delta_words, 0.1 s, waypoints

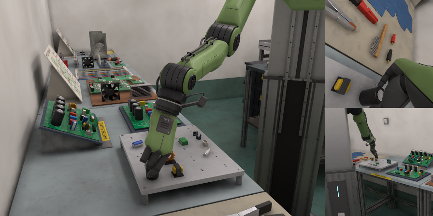R -33 368 635, -37 88 29, -7 29 -96, 26, tips 15 18 125, 15 75 125, 6 43 74, -10 40 66. Base. Camera 414, -1 33 94, 100 2 0

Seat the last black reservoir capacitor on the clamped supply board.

R right 0 close 8t500506500i500493500m500500500r500500500 B500500500
